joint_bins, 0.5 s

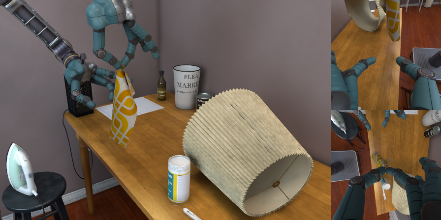R joints -33 32 -3 109 -23 32 48, 636 140 443, 24 20 -95, 97 -5 23, 0, tips 0 -15 231, 37 125 232, 0 12 233, -37 125 232. L joints 58 53 23 86 18 59 -50, 640 382 222, 20 -80 -56, -98 -16 -12, 71, tips 0 51 232, 37 -164 207, 0 -48 235, -37 -164 207. Torso joints 233. Camera 218 -771 662, 52 77 -38, 83 -56 0

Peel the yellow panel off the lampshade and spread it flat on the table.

128 128 128 128 128 128 128 0 128 128 128 128 128 128 128 128 128 128 128 128 128 128 128 128 128 128 128 89 128 128 128 128 128 128 128 128 128 128 128 128 128
